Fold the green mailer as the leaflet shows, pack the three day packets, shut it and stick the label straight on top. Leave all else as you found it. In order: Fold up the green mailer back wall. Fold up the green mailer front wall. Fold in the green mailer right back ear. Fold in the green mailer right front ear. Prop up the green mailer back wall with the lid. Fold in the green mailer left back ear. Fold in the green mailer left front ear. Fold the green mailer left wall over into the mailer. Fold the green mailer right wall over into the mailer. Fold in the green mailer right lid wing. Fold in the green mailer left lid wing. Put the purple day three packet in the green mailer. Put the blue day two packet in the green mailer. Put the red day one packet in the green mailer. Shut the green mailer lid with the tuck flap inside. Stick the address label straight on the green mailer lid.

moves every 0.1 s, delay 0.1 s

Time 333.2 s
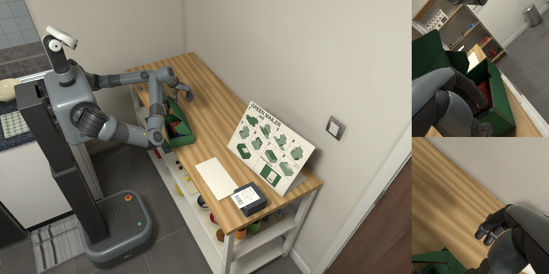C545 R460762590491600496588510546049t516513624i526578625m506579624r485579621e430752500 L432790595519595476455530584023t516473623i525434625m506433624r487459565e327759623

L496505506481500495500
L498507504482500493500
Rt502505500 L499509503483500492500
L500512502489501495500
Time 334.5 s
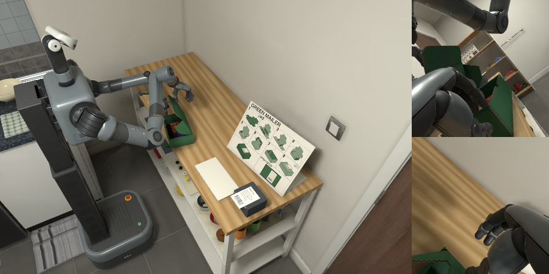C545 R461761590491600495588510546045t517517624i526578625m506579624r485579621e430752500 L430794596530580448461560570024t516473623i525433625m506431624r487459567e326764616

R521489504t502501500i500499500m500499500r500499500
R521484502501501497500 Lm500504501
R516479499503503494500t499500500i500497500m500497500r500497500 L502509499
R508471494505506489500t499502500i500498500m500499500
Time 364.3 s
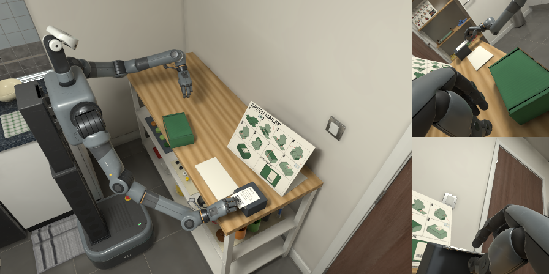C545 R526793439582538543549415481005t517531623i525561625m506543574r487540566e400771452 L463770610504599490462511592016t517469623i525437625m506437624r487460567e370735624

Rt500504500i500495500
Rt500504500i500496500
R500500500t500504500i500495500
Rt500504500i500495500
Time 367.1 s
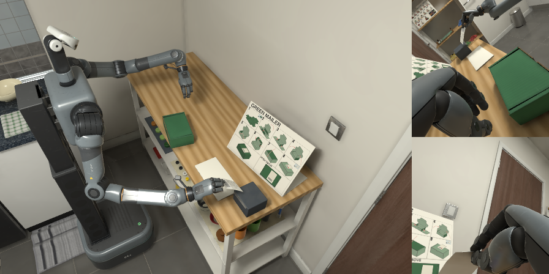C545 R509768449580548537557420481000t517540623i524551625m506544567r487542559e372772445 L464770610504599490462511592016t517469623i525437625m506437624r487460567e370735624

R459488537495505512500t502508498i500492497m500501498r500501498
R459489537495505512500t502508497i499491496r500501498
R460491539495506512500e487464461
R463492541495505511500i499490496m500500499e499473472
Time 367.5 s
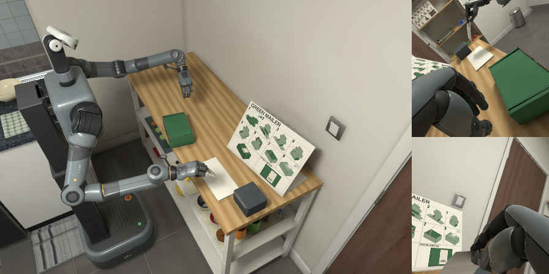C545 R491763464573563527568429482000t517541623i524551625m506545564r486543557e355760430 L464770610504599490462511592016t517469623i525437625m506437624r487460567e370735624

R467494543497503507500e502491490
R471497545e501507506
R475499548e503516515
R477499551e507520520
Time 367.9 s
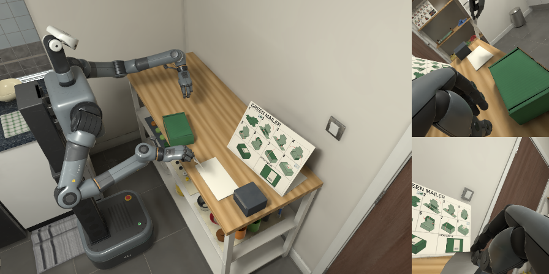C545 R475761485567572520574436481000t517540623i524550624m506545564r486543557e355757427 L464770610504599490462511592016t517469623i525437625m506437624r487460567e370736624

R478499551e510521524
R479500551e511522527
R479501552e511522530
R478500552e510521533
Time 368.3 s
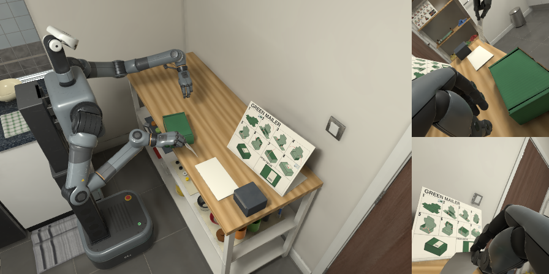C545 R465761508567572520574436481000t517540623i524550624m506545564r486543557e359767438 L464770610504599490462511592016t517469623i525437625m506437624r487460567e370735624

R478500551e509519536
R478501551e508517537
R479502550e510514536
R480503548e521511529
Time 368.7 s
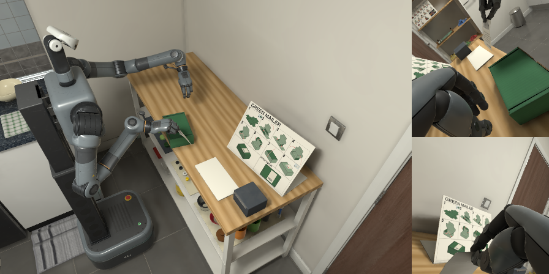C545 R456761530567572520574436481000t517540623i524550624m506545564r486543557e363774454 L464770610504599490462511592016t517469623i525437625m506437624r487460567e370735624

R481507544502500494500t502507498i499493497e523507518
R483511539504500487500t502506498i499494498e518504511
R485516535506499483500t502505499i500495498e516504508
R486518533506499482500t502504499i500496499m500500501e518504510
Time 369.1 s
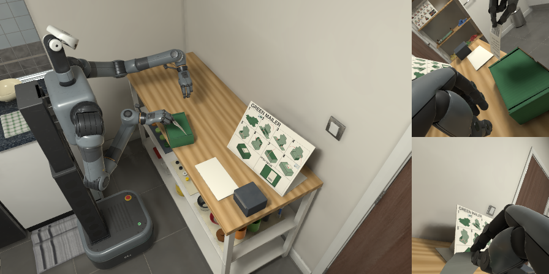C545 R448764549576562522566428478000t517540623i524550625m506545564r486543557e372777461 L464770610504599490462511592016t517469623i525437625m506437624r487460567e370735624

R487519532506499482500t502506499i499495498r500499501
R489517530506499483500t502505499i500496498
R494511518504499490500t502504499m500499501r500499502
R498504506501499497500t502503499i500496499m500499502
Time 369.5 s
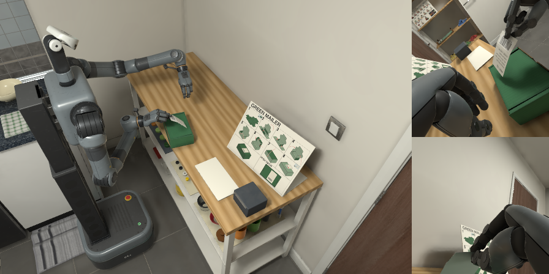C545 R444771562588538527545415472000t517540623i524551625m506545564r487542557e379778468 L464770610504599490462511592016t517469623i525437625m506437624r487460567e370735624

hold
Rm500500502r500500501
hold
R500500500500500500500r500500501
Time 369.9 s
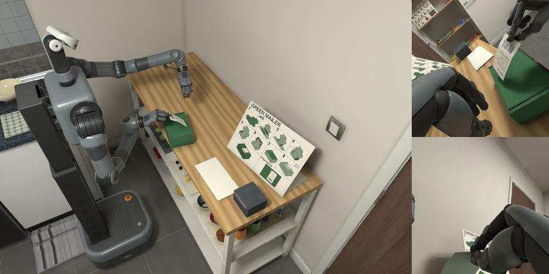C545 R443771562589537527545415472000t517539623i524550625m506544566r487542559e379778468 L463770610504599490462511592016t517469623i525437625m506437624r487460567e370735624

R503503500502501501500 L499502493502501501500t500501500i500499500m500499500
R506507500506502502500 L498506479505502502500
R509510499508503503500 L497508469508503502500t500502500i500498500m500498500e500504498
R510511499509503503500 L497508466509503503500m500499500
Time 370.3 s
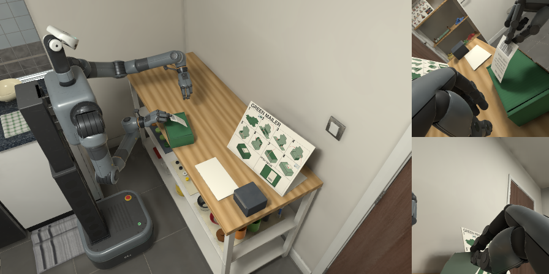C545 R445773563588538528546418466000t517539623i524550625m506544567r487542560e379778470 L463771604502600495464506593017t517470623i525437625m506436624r487460567e370737623

R508511500507502502500 L497508468508503503500t500502500i500498500m500498500
R503512500503501502500 L497509468508503503500
R498513499500501502500 L497509468508503503500t500502500i500498500m500498500
R494513498499500503500 L496508467508503503500
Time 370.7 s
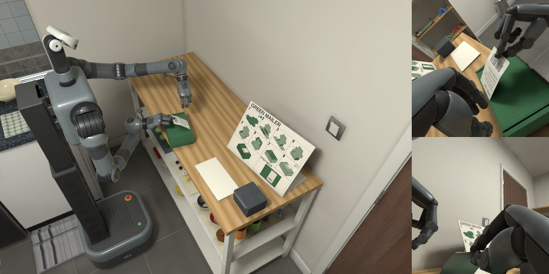C545 R448779563588538528547422459000t517539623i524550625m506544567r487542560e379778471 L461775591497600508469492595021t517472623i525435625m506434624r487460567e372738620

R492513497499500505500 L498511469506503502500
R492513497499500505500 L502516473
R493512498498500506500 L504519477
R495512499497500509500 L505520478
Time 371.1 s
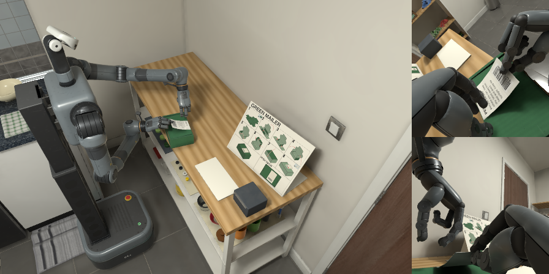C545 R445784561585544527552425460000t517539623i524550625m506544567r487542560e375778470 L461781579495599515472484595024t517473623i525433625m506433624r487460567e375740615

R497509500497500508500 L504519482
R498504499 L502515491
L500513499
L500513501
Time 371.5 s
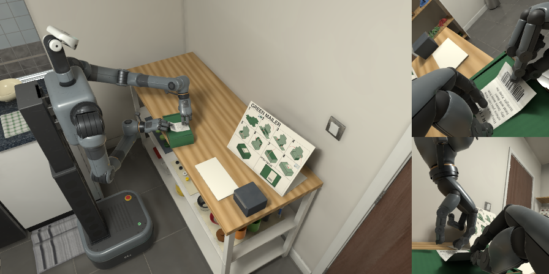C545 R443788561581552526558428462000t517539623i524550625m506544567r487542560e373778470 L463788573495599515472484595024t517473623i525433625m506433624r487460567e376742612

L500511500
hold
Li500497501
hold
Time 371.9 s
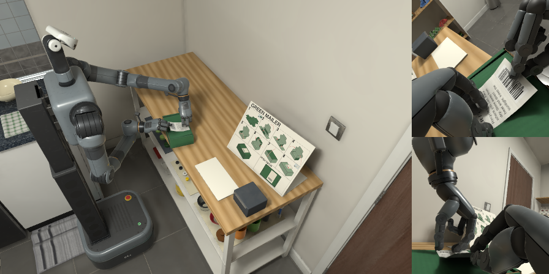C545 R443788561581552526558428462000t517539623i524550625m506544567r487542560e373778470 L463790572496599514472485595021t517473623i525436624m506435623r487460567e376743611

Li500495502m500497502
hold
Li501494502m500496502
R502501501 Lm500496502
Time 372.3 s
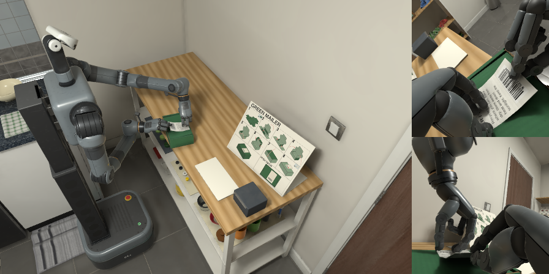C545 R443788561581552526558428462000t517539623i524550625m506544567r487542560e373778470 L463790572496599514472486595021t517473623i525436624m506435624r487460567e376743612

Li501493502
Lm500496502
Li501492501m500495502
Li501492501
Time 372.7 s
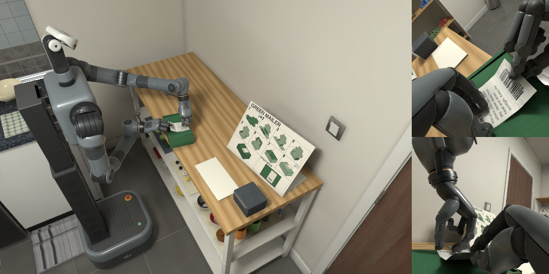C545 R443788561581552526558428462000t517539623i524550625m506544567r487542560e373778470 L463790572496599514472486595022t517473623i525436624m506435624r487460567e376743612

Rt501504499i500498499 L499508502i501491501
R502500501500500501500t500501500i500499500 L493508500i501492502m500495502
Rt500499500i500501500 L487508498i501492502
Ri500502501 L483509496i501492502
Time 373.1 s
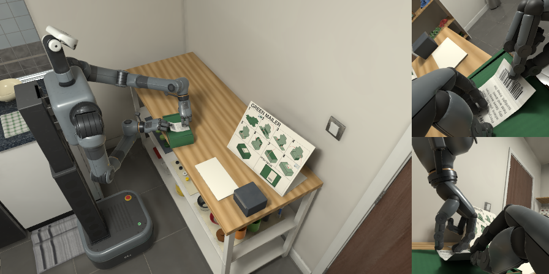C545 R443788561581552526558428462000t516538623i524550625m506544567r487542560e373778470 L462790572497599514471486595023t517473623i525434624m506434624r487460567e375744612

Rt501500500i500501501 L482509496501500502500m500496502
R500500500t501500500i500502501 L486509497
R499500500500500501500t501497500i501505501 L492509500
R496500499t500489500i501513501m500500503r500499503
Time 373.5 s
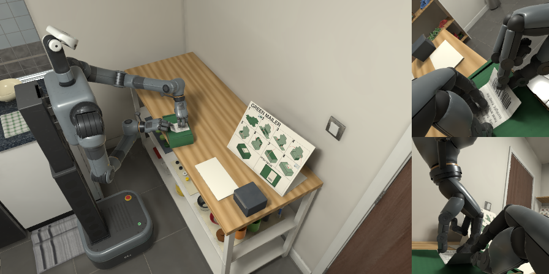C545 R443788561581553526559429462000t517537624i524551625m506544567r487542560e373778470 L457790570497599514471486595024t517473623i525433625m506432625r487460567e371746614

R492499498t501488500i501510500m500499505r500499505
R488498497t502490499m500500505r500499505
R484497497t502496499i500500499m500500504r500499504 Li501492502m500497502
R480497496t501496499i500502500m500500503
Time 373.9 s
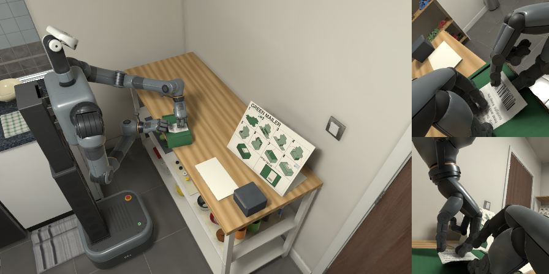C545 R440788560581553526559429462012t517524624i525562625m506544572r487541565e371778469 L456790570496599514472486595024t517473623i525433625m506433625r487460567e370746615

R477497494t500496499i500504500
R473495493t501495499i501505500
R471492493t500496499i500504500
R476493493t499498500i500505500
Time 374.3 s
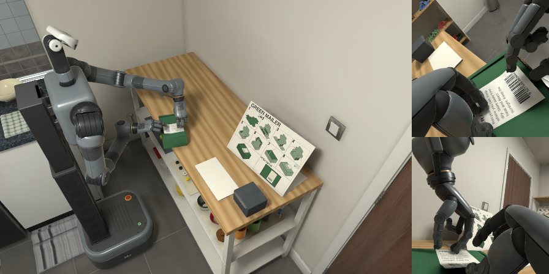C545 R432787557581553526559429462017t518521623i525565625m506544575r487540566e367777466 L456790570496599513472486595024t517473623i525433625m506433625r487460567e370746615

R481493494t499500501i500506500
R484493495t499502501
R486492495t500501501i501504500 Li501494501m500497501
R487491496t500494500i501508500
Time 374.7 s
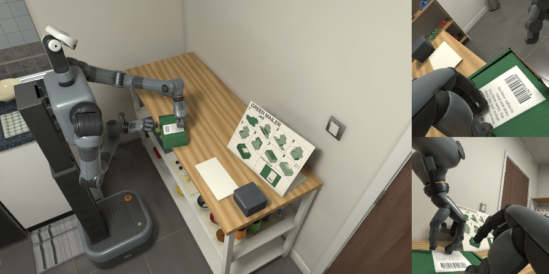C545 R421783554581553526559429462022t517519623i526571625m506544575r487540566e362776462 L456790570497599514472486595024t517473623i525432625m506433625r487460567e370746615

R488491497t500488500i501513500
R494495498t500484500i502516500
R499499500t500483500i502517500
Rt500484500i501517500 Li500495501
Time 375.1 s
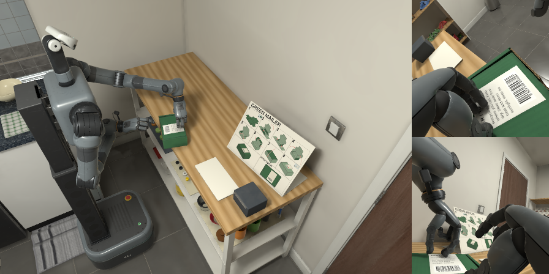C545 R417779553581553526559429462043t517506624i527587625m506544575r487540566e360775461 L456790570497599514472486595024t517473623i525432625m506433625r487460567e371746614

Rt500484498i501513499 Lm500498501
Ri501509498
hold
R503501501
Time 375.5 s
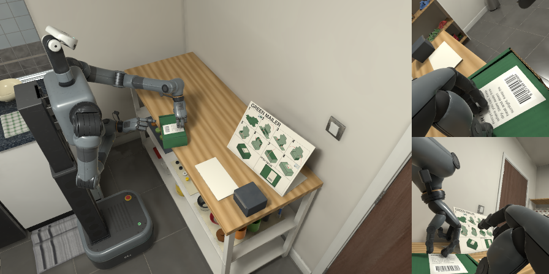C545 R417779553581553526559429462067t517489622i529601625m506544575r487540566e360775461 L456790570497599514472486595024t517473623i525433625m506433625r487460567e371746614

hold
Li500495500
Lm500497500
hold
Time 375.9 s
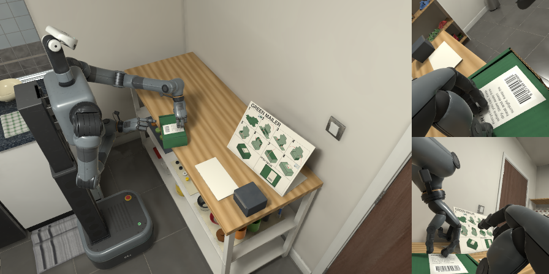C545 R417780553581553526559429462069t517488622i529602625m506544575r487540566e360775461 L456790570497599514472486595024t517473623i525433624m506433624r487460567e371746614

Lm500497501
Li500496502
hold
hold
Lm500498502
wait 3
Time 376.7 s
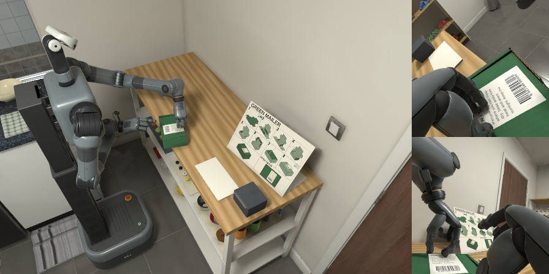C545 R417780553581553526559429462069t517488622i529602625m506544575r487540566e360775461 L456790570497599514472486595024t517473623i525433625m506433625r487460567e371746614

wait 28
Li500496502
hold
hold
hold
hold
hold
Li500495500m500498500
hold
hold
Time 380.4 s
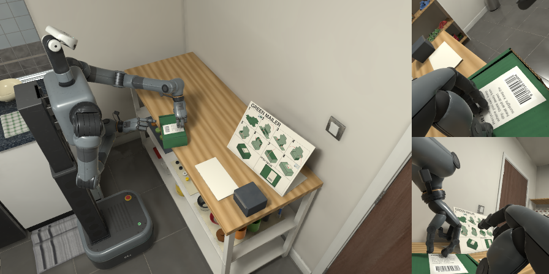C545 R417780553581553526559429462069t517488622i529602625m506544575r487540566e360775461 L456790570496599513472486595024t517473623i525433625m506433625r487460567e371746614

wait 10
Lm500499502
Li500496502
hold
hold
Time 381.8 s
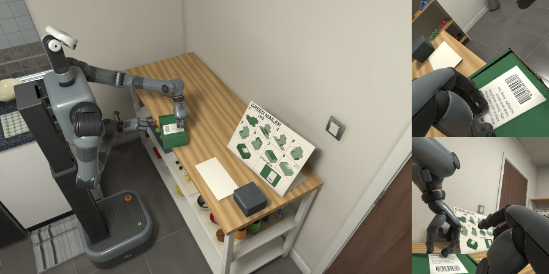C545 R417780553581553526559429462069t517488622i529602625m506544575r487540566e360775461 L456790570497599514472486595023t517473623i525434625m506434625r487460567e371746614

hold
Lm500498501
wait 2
R503503502t500502501i500501500 L504510506502498501500i500495500
R505506502499499500500t500504501i500499500 L509509509502496501500
R507507502t500508502 L512509511502496501500
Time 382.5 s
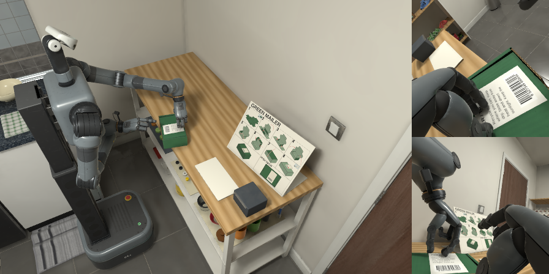C545 R417781553581553526559428463067t517489622i529602625m506544575r487540566e361775461 L457790571496599514470486594023t517473623i525433625m506434625r487460567e371746614

R507507502499499500500t500512503i500494502m500500497r500501498 L513509510501496501500m500497501
R506507502498499500500t500504501i500497500m500500501r500500501 L513509510501496501500
R506507502i500496501m500500501r500500501 L513508511502495501500m500497500
R506508502499499500500t500495499i500501499 L513508511502495501500m500498500
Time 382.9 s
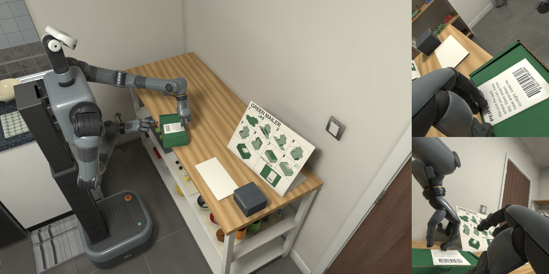C545 R419783553580553526559428465057t517497624i528597626m506544574r487540566e362776461 L461790573495599513466486593024t517473623i525433624m506432625r487460567e373745613

R506508502499499500500t500499499i500498499 L512508510502496500500i500495502m500501499
R506507501499499500500 L512509511502496500500m500502499
R506506502499499500500t500504500i500496500 L510509510502496501500
R505507502499499500500t500504500i499495500 L505509508501497501500i500497501m500501500
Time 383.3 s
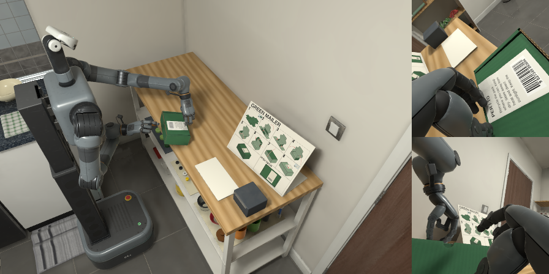C545 R421786554580553527560427467056t517496624i528594625m506544575r487540567e364776460 L467789576494599513460486590025t517473623i526431625m506433624r487460567e377742611

R505507502499499499500t500507500i499495500 Li500499501
R505506502499499499500t500503500i500495500 L499508504
R505506502499499500500t500505500i500495500 Li500500501
R504507501499499500500i500495500
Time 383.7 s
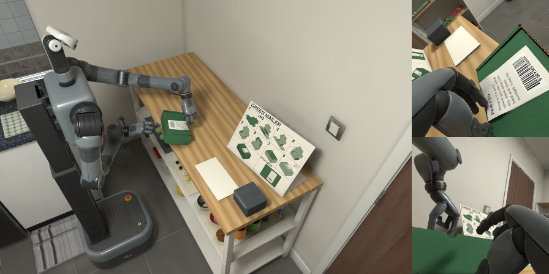C545 R423789554580553527559426468047t517502624i527588625m506544575r487540567e365776460 L468790576494599512458486590025t517473623i525431625m506433625r487460567e377742611

R505507501499499500500t500506500i500495500 Li500500501
R505506502499499500500t500503500i500495500 Li500500499
R505506502499499500500t500505500i500495500
R505507502498499500500t500500499i500499500
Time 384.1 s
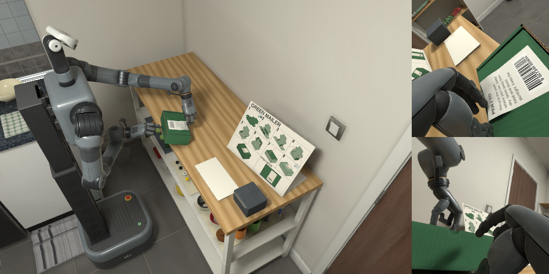C545 R425791555580553528560425470039t517507624i527581625m506544575r487540567e367776460 L468790576494599512458486590024t517473623i525432625m506433625r487460567e377742611

R504507502498499500500t500503500i500496500m500500499r500500499
R504507501499499500500t500499500i500498500m500501500r500501500 Li500501501
R504506501499499499500t500505500i500495500m500500501r500501500
R505506502499498499500t500510500i500495500m500500501r500500501
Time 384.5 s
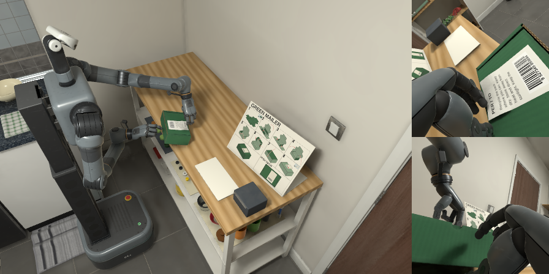C545 R427794555580553528559424473036t517509624i526578625m506544575r487541567e368777460 L468790576494599513458486590024t517473623i525433625m506433625r487460567e377742611

R505507502t500511500i500495500r500499500
R505507502499499500500t500510500i500495500
R504506502t500499500m500500499
R504507502499499500500t500503499i499492499m500500498r500500498 Li500501500
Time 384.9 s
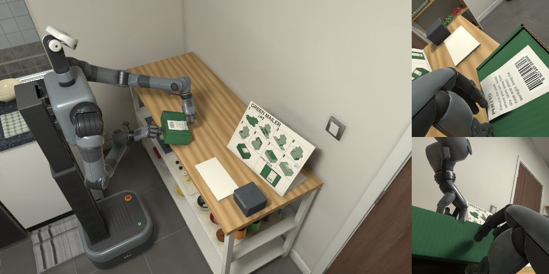C545 R428797556580553528559424475022t517520624i526572625m506544575r487540567e370777460 L468790576494599513458486590024t517473623i525433625m506433625r487460567e377742611

R505507501499499500500t500503500i500496500m500500499r500501500
R505506501499499500500i500495500m500500501r500500501
R505507502499499500500t500506500i500497500m500500501r500500501
R507508502498499500500i500497501
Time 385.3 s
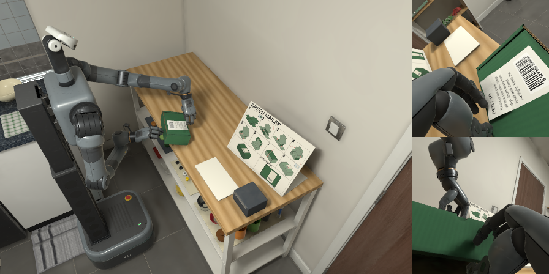C545 R429799556580553529559423476014t517523624i525564624m506544575r487540567e371777460 L467790576494599513458486590023t517473623i525435624m506433625r487460567e377742611

R507508503498499500500t500507500i500498501
R507508502t500504500i500498501 Li500497501
R507507502499499500500t500504500 Li500495501
R505505502t500504500
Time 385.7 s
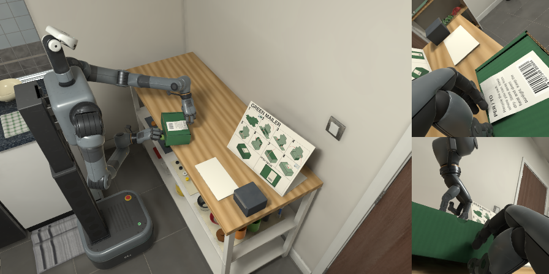C545 R431802556580553529559422479004t517529624i524557624m506544575r487540567e373777461 L467790576494599513458486590021t517473623i525438624m506433625r487460567e377742611

Rt500502499i500501500 Li501493502
Rt500506498i500497499m500500498r500500498 Li501492502
R503501501t500509497i499494498m500500497r500500497 Li501491502
Ri500494498m500500497r500500497 Li501490502
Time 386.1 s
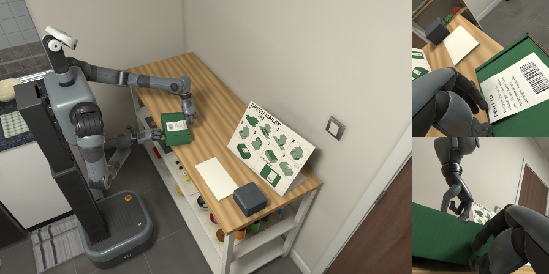C545 R432802556580553529559422479000t517536622i524553623m506544573r487540565e373777461 L467790576494599513459485590022t517473623i525438623m506433625r487460567e377742611

R498501500m500500497r500500497 L498505501i501489502
R495500498m500500497r500500497 L496503500i501489503
R493500497t500493503i501507503m500500504r500500503 L496501500i501488503
R494500497t500496502i500505502m500500503r500500503 L496500499501500500500
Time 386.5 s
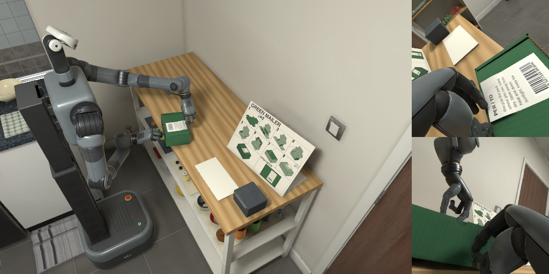C545 R430802556580553529559422479000t517538622i524552623m506544571r487540563e372777460 L466789577494599513459485590024t517473623i525434625m506433625r487460567e376743612

Rt500496502i501507502m500500504r500500504 L496499498i501491502
L495497497
Ri500503501 L494494498i500497500
R499500500 L493491498i500501499
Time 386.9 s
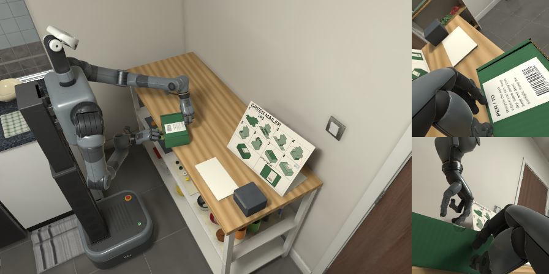C545 R429802555580553529559422479001t517534624i524558624m506544575r487540566e372777460 L465788576494599514459485590028t517473623i526425627m506433625r487460567e375743613

L492488498i500505499
L493488497i499506499
L496492498i499506499
hold
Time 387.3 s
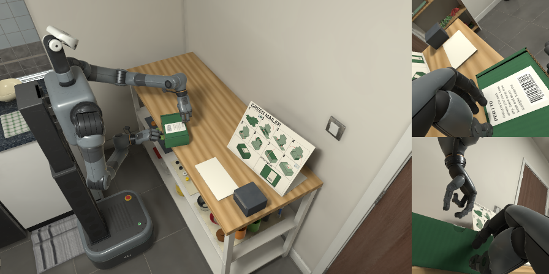C545 R429802555580553529559422479002t517533624i525559625m506544575r487540566e371777460 L462784575494599514459484590025t517473623i526431625m506433625r487460567e373743615

hold
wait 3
R499500499
R498500499
hold
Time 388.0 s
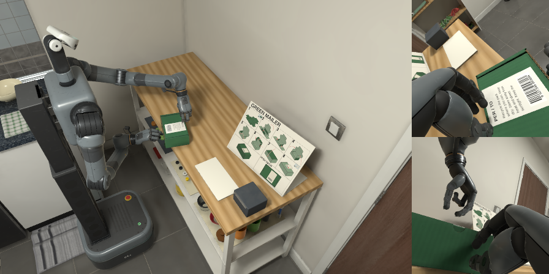C545 R429802555580553529559422479002t517533624i525559625m506544575r487540566e371777460 L462783575494599514459484590024t517473623i525433625m506433625r487460567e373743615

hold
hold
R504500502 L504501500500504500500
R508500503 L508501499500508500500
R510500503 L511501499500509500500
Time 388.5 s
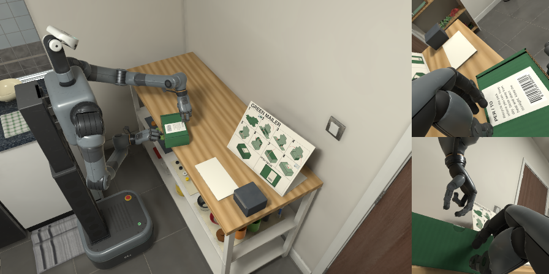C545 R430802556580553529559422479002t517533624i525559625m506544575r487540566e372777460 L463784575494599514462484591024t517473623i525433625m506433625r487460567e375742614

R510500503 L511502499500509500500
R510500503 L510501499500509500500
R509500503 L509501499500508500500
R509500503 L505501500500505500500
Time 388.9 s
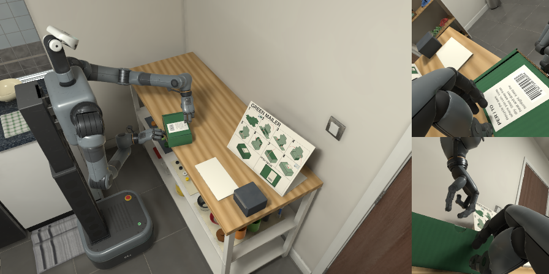C545 R433802557580553529559422479001t517533624i525559625m506544575r487540566e373777461 L467784574496599515473485595024t517473623i525433625m506433625r487460567e380739611

R510500504
R510500504 L500500500
R508500503i500501500
R505500502
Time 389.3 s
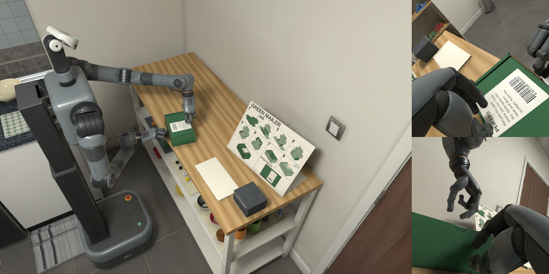C545 R438802558580553529559422479001t517533624i525559625m506544575r487540566e376778463 L468784574496599515478485596024t517473623i525433625m506433625r487460567e382738609

hold
hold
hold
L497506505500496500500
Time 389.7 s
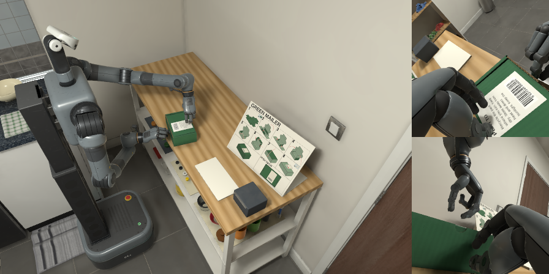C545 R439802559580553529559422479002t517533624i525559625m506544575r487540566e376778463 L468784574496599515478485596024t517473623i525433625m506433625r487460567e382738609

L494513508500493500500
L495516506500495500500
L496514502
L491508497
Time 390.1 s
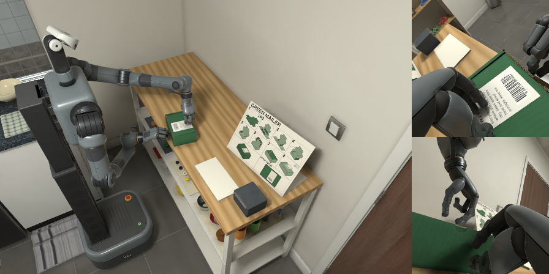C545 R439802559580553529559422479002t517533624i525560625m506544575r487540566e376778463 L466790576496599515471485595023t517473623i525434624m506433624r487460567e378741610

L483505495
L478505494e483509512
L477504494i500497501
L477504494
